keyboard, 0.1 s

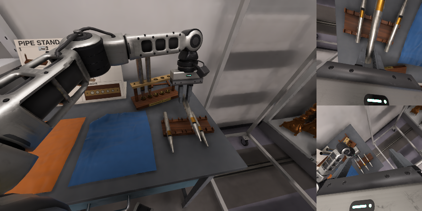R 223 -86 251, 17 82 54, 95 0 -30, 110. L 106 274 364, 4 99 -15, -99 2 -12, 19. Base. Camera 1193, 0 64 77, 100 0 0

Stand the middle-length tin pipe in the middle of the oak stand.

L> a6 r20 w6 i6 q1 j2 x4
